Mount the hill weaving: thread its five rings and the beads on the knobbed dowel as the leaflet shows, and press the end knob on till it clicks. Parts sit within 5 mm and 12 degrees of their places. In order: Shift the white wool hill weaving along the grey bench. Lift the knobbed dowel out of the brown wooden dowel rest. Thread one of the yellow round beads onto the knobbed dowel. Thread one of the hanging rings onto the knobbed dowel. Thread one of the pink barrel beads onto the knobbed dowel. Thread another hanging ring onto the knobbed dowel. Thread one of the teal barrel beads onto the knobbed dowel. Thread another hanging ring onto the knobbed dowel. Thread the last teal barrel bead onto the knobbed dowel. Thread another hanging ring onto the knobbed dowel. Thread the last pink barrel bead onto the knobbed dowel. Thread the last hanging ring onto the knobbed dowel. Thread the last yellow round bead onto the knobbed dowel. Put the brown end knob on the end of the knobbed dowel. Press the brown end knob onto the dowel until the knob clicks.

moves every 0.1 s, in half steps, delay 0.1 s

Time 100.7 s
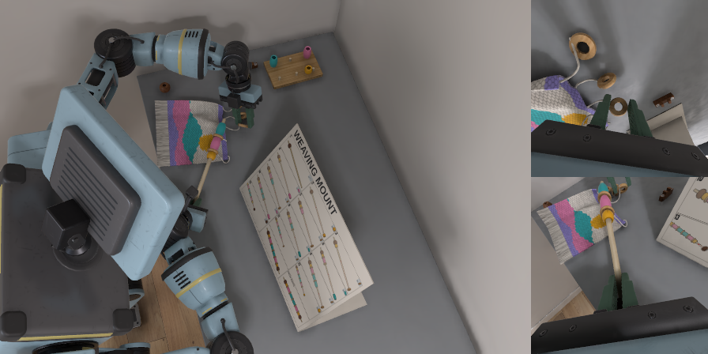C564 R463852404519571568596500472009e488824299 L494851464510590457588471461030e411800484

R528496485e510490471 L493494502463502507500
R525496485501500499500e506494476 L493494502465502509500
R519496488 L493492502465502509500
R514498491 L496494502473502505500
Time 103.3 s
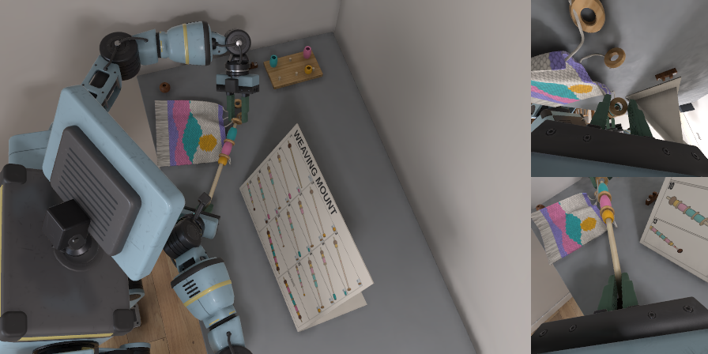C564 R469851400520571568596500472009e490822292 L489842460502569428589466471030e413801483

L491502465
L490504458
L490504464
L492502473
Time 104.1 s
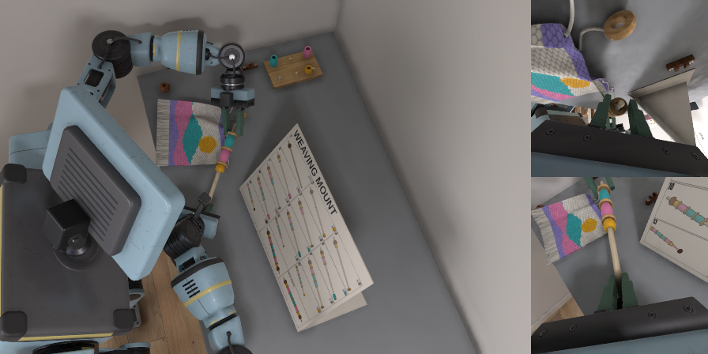C564 R469851400520571568596500472009e490822292 L486843450502569428589466471030e408801485

hold
hold
hold
hold
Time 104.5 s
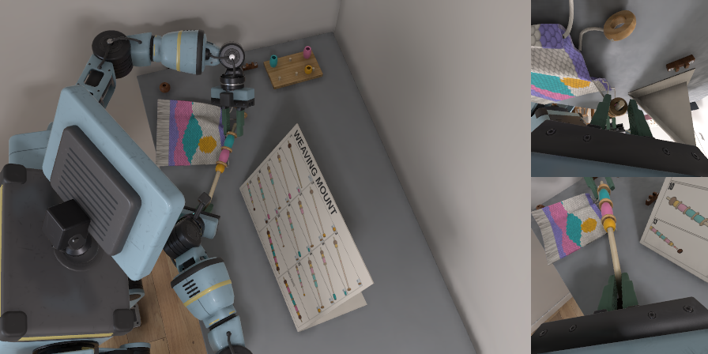C564 R469851400520571568596500472009e490822292 L486843450502569428589466471030e408801485

hold
hold
L500500500500500500510
L500500500500500500503
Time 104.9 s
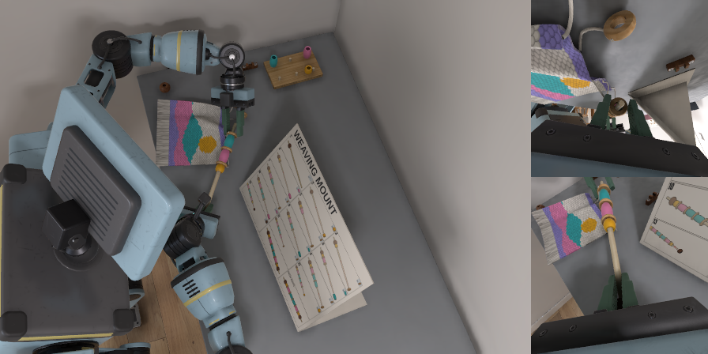C564 R469851400520571568596500472009e490822292 L486843450502569428589466471039e408801484

L500498500
L500492506
L501486517
L504480531506500497500
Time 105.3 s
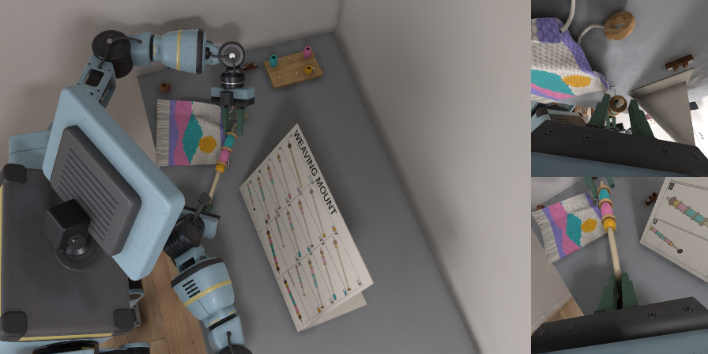C564 R469851400520571568596500472009e490822292 L486842451502569428589466471033e408801484

L507480542514500497500
L513488550524498495500
L519500553531498493500
L522506553535498491500
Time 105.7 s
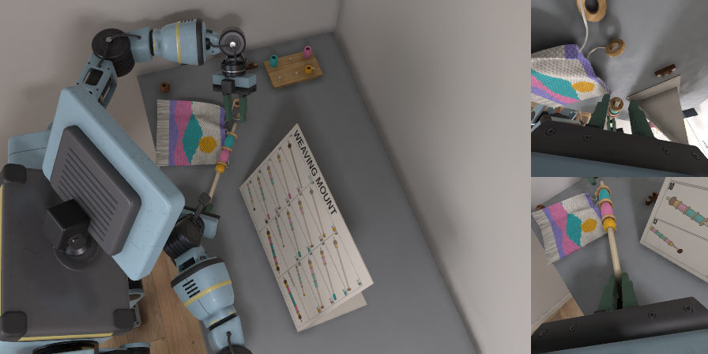C564 R469851400520571568596500472009e490822292 L489839461506578438588467467033e409799484

L523510551536498490500
L523508551538500489500
L523506551538500491500
L523506551538498491500
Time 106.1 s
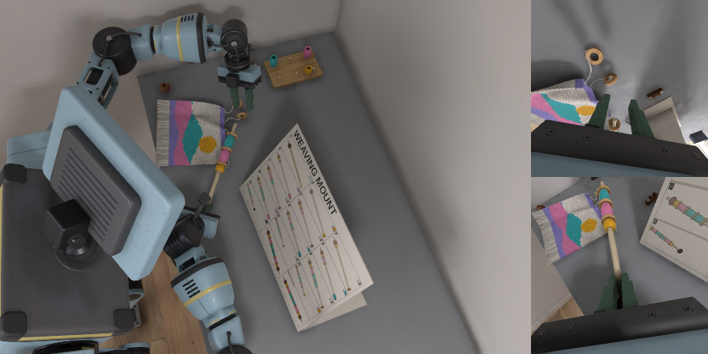C564 R469851400520571568596500472009e490822292 L494841473513591461586471459033e410797484

L523508551536498490500e503486500
L523506554536498490500
L523504554538498489500
L522504553539498490500
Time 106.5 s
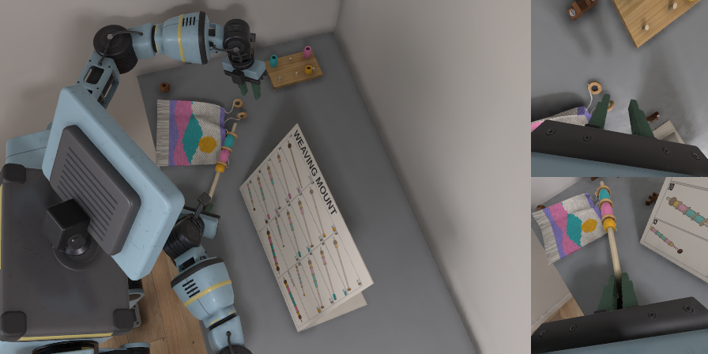C564 R469851400520571568596500472009e490821292 L500842486522597492585477453033e411794483

L522502553538498491500
L525502553536498490500
L523502551536498490500
L522502553536498490500
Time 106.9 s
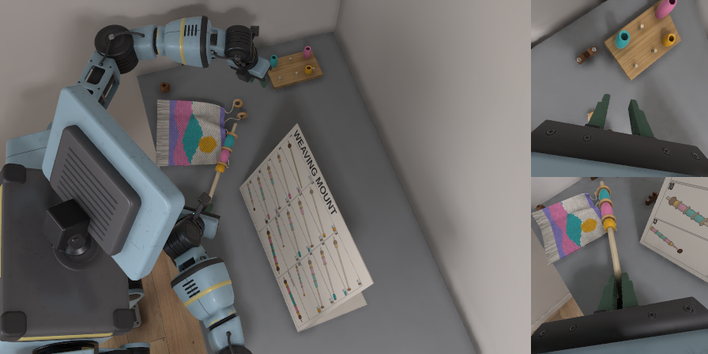C564 R469851400520571568596500472009e490821292 L505843498528594520585485449033e413794483

L522500553536498490500
L523498551536498490500
L523498551539500490500
L522498550538498491500
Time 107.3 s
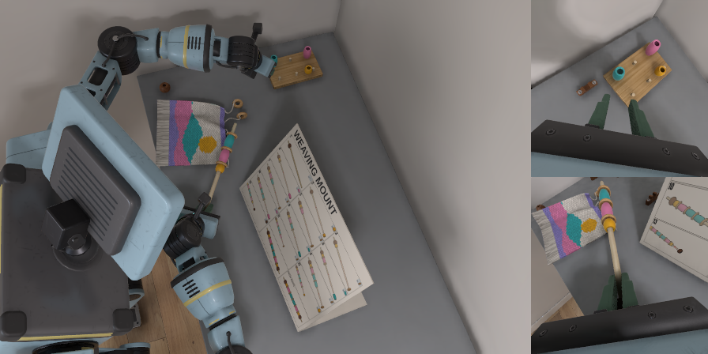C564 R469851400520571568596500472009e490821292 L510843508534584542584492447033e414795483

L520498546535498491500
L516498536527500492500e507502498
L510500525518500495500e506496497
L505498513508500497500e504496498
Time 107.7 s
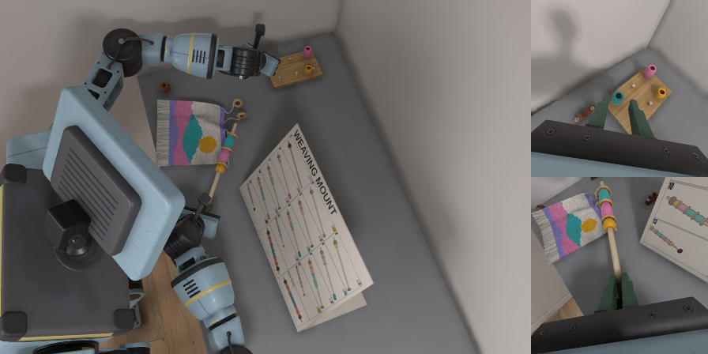C564 R469851400520571568596500472009e490821292 L514842517538569561585500447033e416796482

hold
hold
hold
hold
L500506503
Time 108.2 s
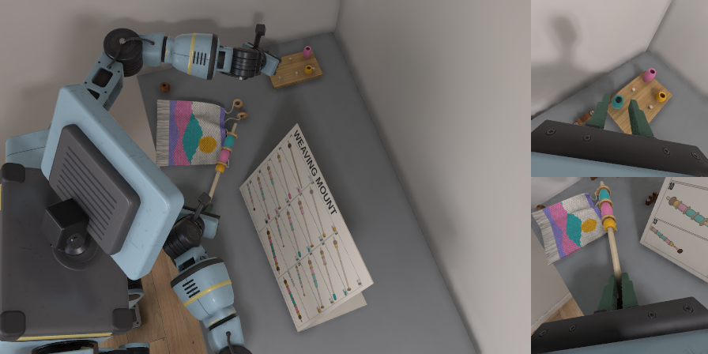C564 R469851400520571568596500472009e490821292 L514842518539568562585500447033e416796482

L503514506500498500500
L506524508
L506532511
L505532513
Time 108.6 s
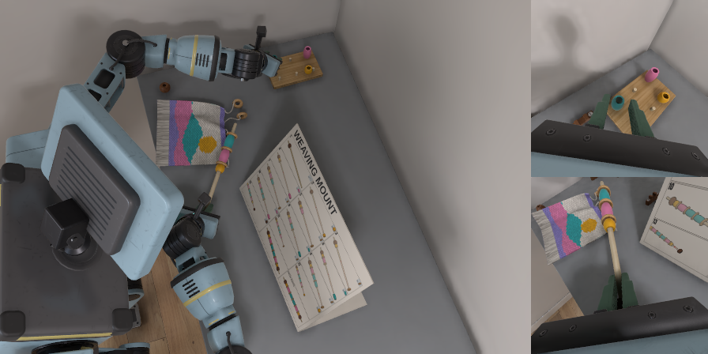C564 R469851400520571568596500472009e490821292 L515847520538568562585500448033e418797481

L505526510
L505516507
L503510503
hold
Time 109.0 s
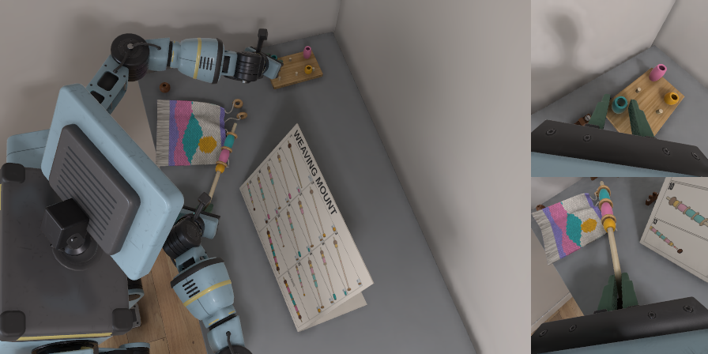C564 R469851400520571568596500472009e490821292 L516851521538568562585500448033e420799480

hold
hold
L500500500500500500467
hold
hold
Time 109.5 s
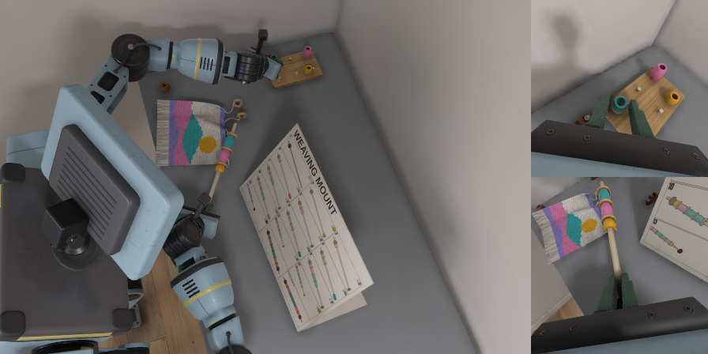C564 R469851400520571568596500472009e490821292 L516852521538568562585500448024e420799480

hold
hold
hold
L500490500
L500480500
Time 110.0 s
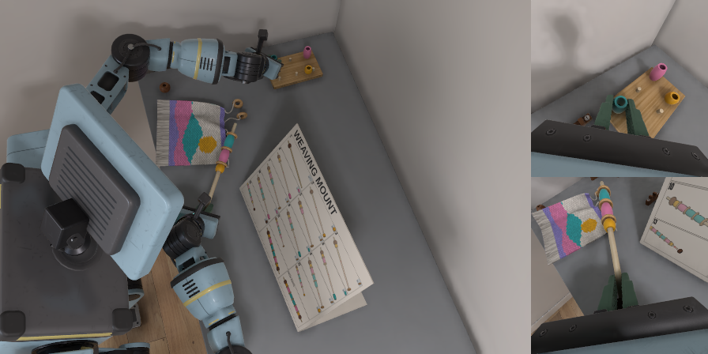C564 R469851400520571568596500472009e490821292 L516851521538568562585500448023e420799480

L498468496497500500500
L495462490493502502500
L492472479483502504500
L486488468475502504500
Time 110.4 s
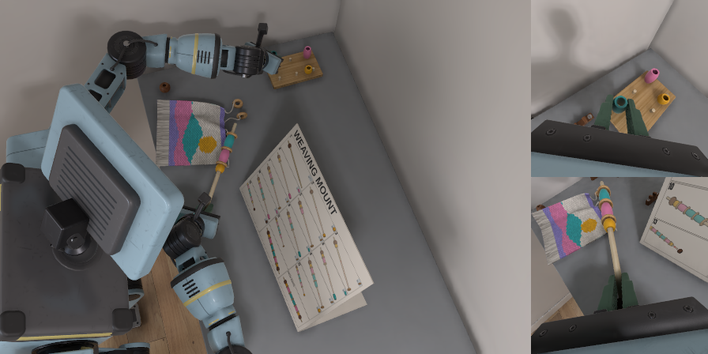C564 R469851400520571568596500472009e490821292 L515844519538573557585497447023e418796481

L483500457466504504500
L481506453462506506500
L480508451462504506500
L480508451462504506500
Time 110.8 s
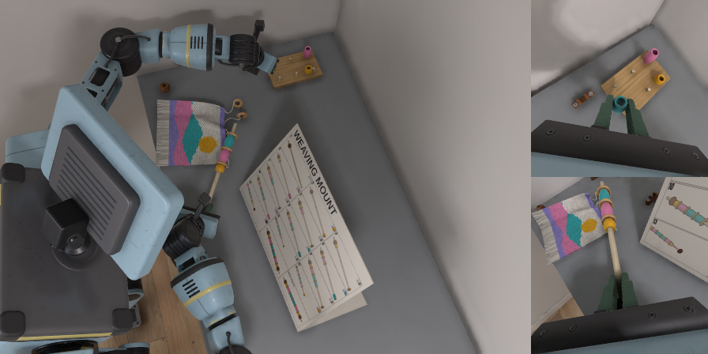C564 R469851400520571568596500472009e490821292 L511845509537586534583486446023e414796483

L480508451462506506500
L480508451462506506500
L481506453462504506500
L481504453462504506500
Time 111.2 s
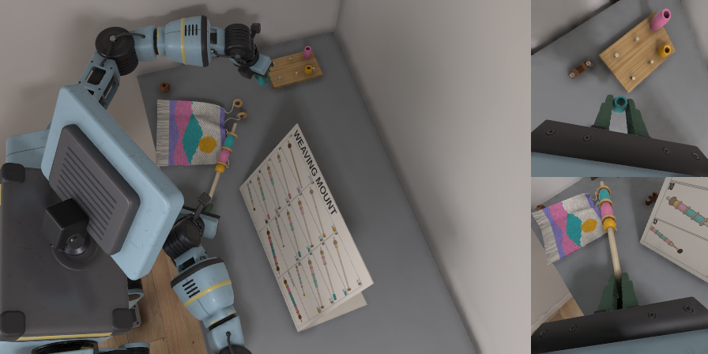C564 R469851400520571568596500472009e490821292 L506846498534594506582474448023e412797483

L480504451462504506500
L478504450465504506500
L478504450463506507500
L480502451462506506500e496502502
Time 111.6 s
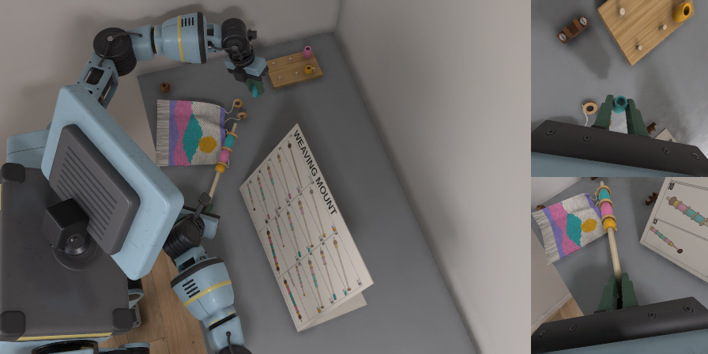C564 R469851400520571568596500472009e490821292 L502847488530594482581466453023e410798484

L480502451462504506500
L480500451462504506500
L480500451462506506500
L478500453463504504500
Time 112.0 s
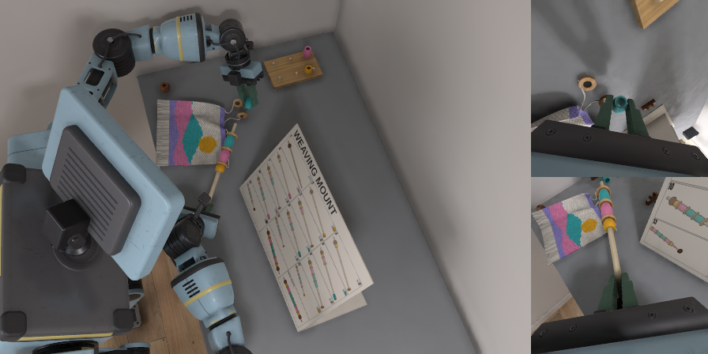C564 R469851400520571568596500472009e490821292 L497847476523584451581456462023e409800484

L480498454465504506500
L483498460469504504500
L488500472478504504500
L491500483485502502500
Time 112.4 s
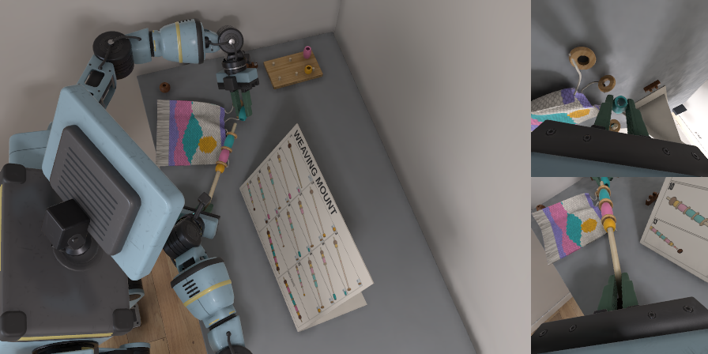C564 R469851400520571568596500472009e490821292 L493847467519572433582451470023e408803484

L497498492
hold
hold
L500502500
hold
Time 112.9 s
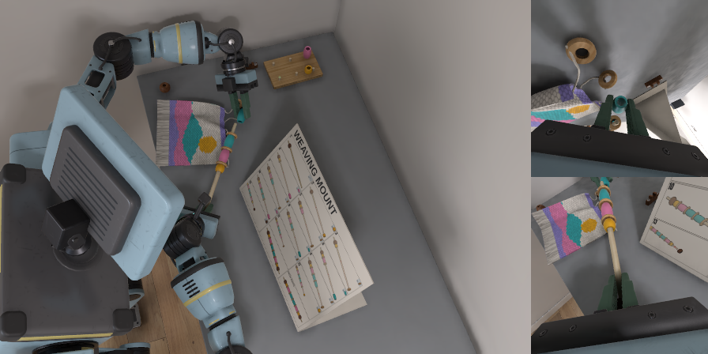C564 R469851400520571568596500472009e490821292 L493847466518570431582450471023e408803484

hold
L496492496
L493484493
L490478491
L490476488499502501500
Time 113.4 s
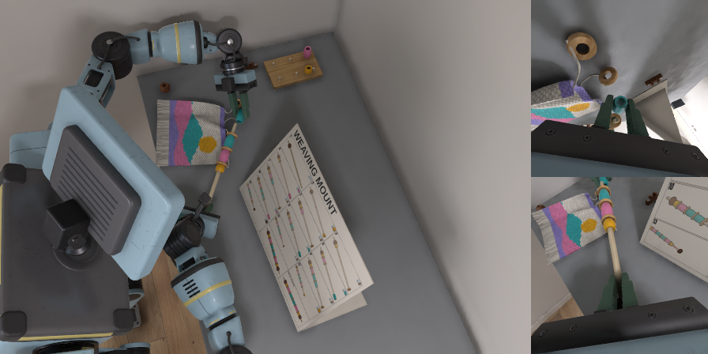C564 R469851400520571568596500472009e490821292 L492845465519570431582450471023e406802485

L492482485
L494494480
L492500476
L490502469
